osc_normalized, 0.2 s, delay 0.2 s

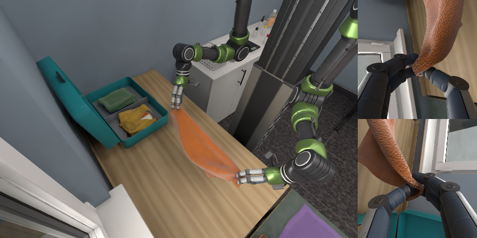R 450 -140 340, 67 55 -50, 46 21 86, 0, tips 0 -5 144, 12 1 146, -12 2 146. L 451 252 290, 62 -59 -52, -48 24 -84, 0, tips 0 5 142, 12 -6 144, -12 -5 144. Base. Camera 805 310 942, -41 -49 -77, -79 61 3

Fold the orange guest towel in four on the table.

[-0.009, -0.014, -0.045, -0.026, -0.001, 0.045, 1.00, 0.000, 0.000, 0.000, 0.000, 0.000, 0.000, 0.000, 0.000, 0.000, -0.013, 0.013, 0.021, 0.029, -0.007, -0.022, 0.99, 0.000, 0.000, 0.000, 0.000, 0.000, 0.000, 0.000, 0.000, 0.000, 0.000, 0.000, 0.000]
